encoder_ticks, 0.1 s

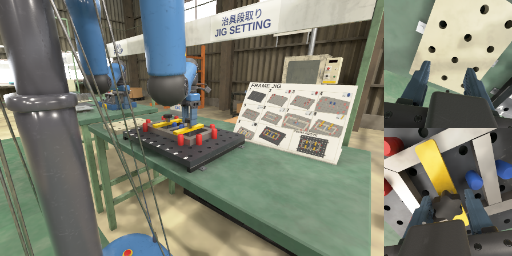R joints -35 -2 108 0 -107 -133, 361 -19 109, 0 0 -100, 21 98 0, 51. L joints 49 -3 112 0 -110 -34, 295 465 124, 0 0 -100, 27 -96 0, 54. Torso joints 796. Base. Camera -187 -556 306, 69 66 -29, 69 -73 0
1649,2031,3278,2046,836,535,51,2607,2015,3328,2047,800,1664,54,796,0,0,2048

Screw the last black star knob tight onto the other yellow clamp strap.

1649,2031,3279,2046,834,535,11,2607,2015,3327,2047,800,1664,54,796,0,0,2048
